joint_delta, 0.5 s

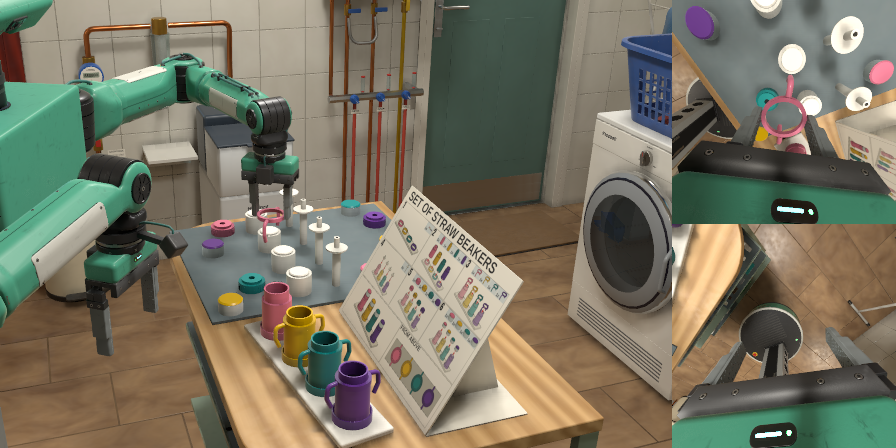R joints 99 68 -81 140 -74 99 -94, 362 -268 270, 0 -1 -100, -21 -98 0, 110. L joints 86 74 -86 125 89 -91 -47, 452 357 177, 1 0 -100, 99 -14 1, 59. Torso joints 649. Base. Camera 736 -1224 873, -8 91 -41, 99 10 2

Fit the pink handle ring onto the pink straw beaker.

R503500502499505502500500 L525307502477517476332490 T497
